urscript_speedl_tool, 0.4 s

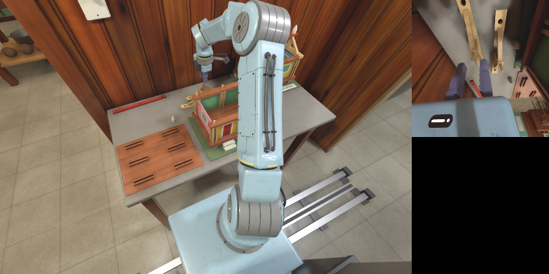R -4 515 684, 0 100 0, 41 0 -91, 26. Base. Camera 611, 0 81 58, 100 0 0

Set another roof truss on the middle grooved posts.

speedl(in_tool([0.002, -0.006, 0.069, 0.03, -0.01, -0.01]), a=5)
rq_move(176)
set_base([0.000, 0.000, 0.000])
